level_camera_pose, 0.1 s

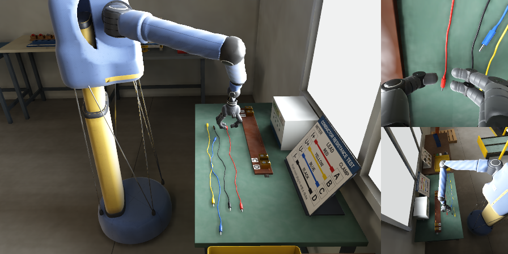R 207 1030 1687, -7 99 14, -100 -6 -7, 26, tips 0 -25 159, 15 24 160, -15 24 160. Base. Camera 1066, -1 52 86, 100 3 0
R552757672493599514400494493026t500500500i500500500m500500500 B500500500

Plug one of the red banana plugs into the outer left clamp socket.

R551760675493599513400494496026i500501500m500501500
